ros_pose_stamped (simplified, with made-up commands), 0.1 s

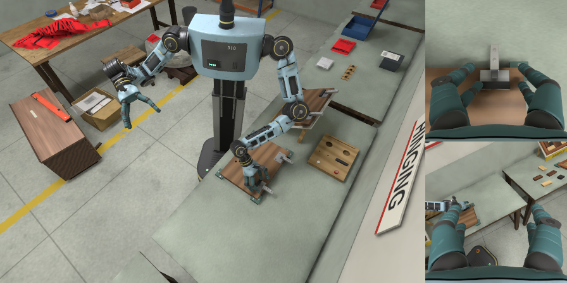R 467 -260 414, 58 63 -51, 62 -75 -22, 112, tips 19 -66 131, 19 66 131, -19 66 131, -19 -66 131. L 479 252 56, 29 57 -77, 89 -45 0, 71, tips 18 44 131, 19 -43 131, -19 -33 131, -19 50 131. Base. Camera 982 155 1067, -56 -15 -81, -21 98 -3
right_pose: {position: {x: 0.4671, y: -0.2598, z: 0.4137}, orientation: {x: -0.834, y: -0.244, z: -0.423, w: 0.255}}
right_gripper: {position: 0.1117}
right_thumb: {thumb_x: 0.0186, thumb_y: -0.0658, thumb_z: 0.1312}
right_index: {index_x: 0.0186, index_y: 0.0657, index_z: 0.1312}
right_middle: {middle_x: -0.0186, middle_y: 0.0657, middle_z: 0.1312}
right_ring: {ring_x: -0.0186, ring_y: -0.0657, ring_z: 0.1312}
left_pose: {position: {x: 0.4788, y: 0.2521, z: 0.0559}, orientation: {x: -0.801, y: -0.493, z: -0.288, w: 0.178}}
left_gripper: {position: 0.0707}
left_thumb: {thumb_x: 0.0183, thumb_y: 0.0441, thumb_z: 0.1313}
left_index: {index_x: 0.0186, index_y: -0.0428, index_z: 0.1315}
left_middle: {middle_x: -0.0186, middle_y: -0.0327, middle_z: 0.1312}
left_ring: {ring_x: -0.0186, ring_y: 0.0495, ring_z: 0.1313}
base: {forward: 0.0000, left: 0.0000, turn_left: 0.000}

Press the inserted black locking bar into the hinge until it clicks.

right_pose: {position: {x: 0.4678, y: -0.2586, z: 0.4141}, orientation: {x: -0.835, y: -0.244, z: -0.423, w: 0.254}}
left_pose: {position: {x: 0.4747, y: 0.2587, z: 0.0726}, orientation: {x: -0.796, y: -0.500, z: -0.289, w: 0.180}}
left_gripper: {position: 0.0741}
left_thumb: {thumb_x: 0.0183, thumb_y: 0.0453, thumb_z: 0.1312}
left_index: {index_x: 0.0186, index_y: -0.0451, index_z: 0.1313}
left_middle: {middle_x: -0.0186, middle_y: -0.0606, middle_z: 0.1292}
left_ring: {ring_x: -0.0186, ring_y: 0.0483, ring_z: 0.1307}
